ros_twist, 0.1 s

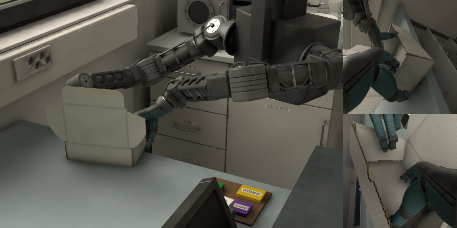R 573 -287 15, 2 2 -100, 19 98 2, 96, tips 16 -9 122, 21 106 124, 4 107 125, -12 106 122. L 480 -168 52, 49 27 -83, -59 80 -8, 48, tips 15 -19 125, 24 -83 125, 7 -81 125, -10 -40 62. Base. Camera 1294 1048 859, -55 -71 -43, -79 62 -1

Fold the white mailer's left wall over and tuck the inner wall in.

right_twist: {linear: {x: 0.000, y: 0.000, z: 0.000}, angular: {x: 0.00, y: 0.00, z: 0.00}}
right_gripper: {position: 0.096}
right_thumb: {thumb_x: 0.000, thumb_y: 0.000, thumb_z: 0.000}
right_index: {index_x: 0.000, index_y: 0.000, index_z: 0.000}
right_middle: {middle_x: 0.000, middle_y: 0.000, middle_z: 0.000}
right_ring: {ring_x: 0.000, ring_y: 0.000, ring_z: 0.000}
left_twist: {linear: {x: -0.001, y: -0.002, z: -0.011}, angular: {x: 0.10, y: -0.01, z: 0.05}}
left_gripper: {position: 0.044}
left_thumb: {thumb_x: 0.000, thumb_y: -0.019, thumb_z: -0.005}
left_index: {index_x: 0.001, index_y: 0.021, index_z: -0.005}
left_middle: {middle_x: 0.000, middle_y: 0.024, middle_z: -0.005}
left_ring: {ring_x: 0.000, ring_y: 0.000, ring_z: 0.000}
cmd_vel: {linear: {x: 0.000, y: 0.000}, angular: {z: 0.00}}
